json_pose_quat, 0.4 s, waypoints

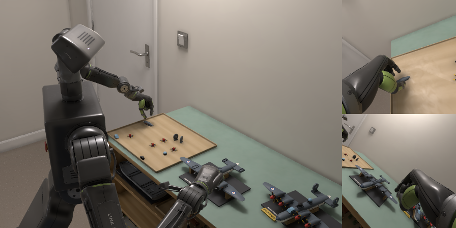R 439 -134 159, 45 46 -76, 55 53 65, 0, tips 21 44 80, 18 48 124, 6 44 74, -10 40 66, -22 38 59. L 412 602 70, 15 -19 -97, -84 -54 -2, 16, tips 15 -25 124, 15 -69 125, 6 -44 74, -10 -40 66, -21 -39 59. Base. Camera -28 -1123 969, 28 85 -45, 95 -31 1
{"right": {"position": [0.439, -0.134, 0.159], "rotation": [0.126, 0.361, 0.866, 0.321], "gripper": 0.000, "thumb": [0.021, 0.044, 0.080], "index": [0.018, 0.048, 0.124], "middle": [0.006, 0.044, 0.074], "ring": [-0.010, 0.040, 0.066], "little": [-0.022, 0.038, 0.059]}, "left": {"position": [0.412, 0.602, 0.070], "rotation": [0.049, 0.869, -0.478, 0.114], "gripper": 0.016, "thumb": [0.015, -0.025, 0.124], "index": [0.015, -0.069, 0.125], "middle": [0.006, -0.044, 0.074], "ring": [-0.010, -0.040, 0.066], "little": [-0.021, -0.039, 0.059]}, "base": [0.000, 0.000, 0.000]}

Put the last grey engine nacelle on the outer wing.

{"right": {"position": [0.440, -0.134, 0.159], "index": [0.017, 0.047, 0.125], "middle": [0.006, 0.044, 0.075]}, "left": {"position": [0.410, 0.619, 0.048], "rotation": [0.045, 0.882, -0.454, 0.119], "thumb": [0.015, -0.026, 0.124], "index": [0.016, -0.069, 0.125], "middle": [0.006, -0.044, 0.075], "ring": [-0.010, -0.040, 0.065]}}
